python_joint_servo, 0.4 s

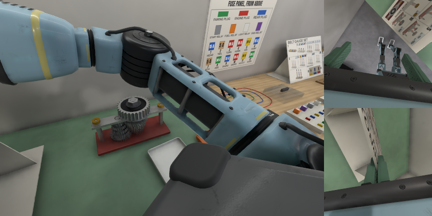R joints 130 14 -87 75 -77 71 89, 590 36 272, 24 43 -87, 40 78 49, 3. L joints 4 144 44 95 141 -94 37, 425 261 399, 0 0 -100, 0 -100 0, 110. Torso joints 429. Base. Head -54 36. Camera 153 -70 495, 48 -65 -58, -81 -59 0
right.servo_j([2.266, 0.252, -1.527, 1.309, -1.350, 1.233, 1.561])
right.gripper.move(0.003)
left.servo_j([0.077, 2.513, 0.764, 1.656, 2.453, -1.645, 0.654])
left.gripper.move(0.110)
torso.move(0.429)
base.move(0.000, 0.000, 0.000)
head.move(-0.937, 0.623)

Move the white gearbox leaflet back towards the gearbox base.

right.servo_j([2.221, 0.335, -1.444, 1.329, -1.238, 1.325, 1.223])
right.gripper.move(0.000)
left.servo_j([0.078, 2.512, 0.764, 1.658, 2.453, -1.645, 0.655])
head.move(-0.936, 0.624)
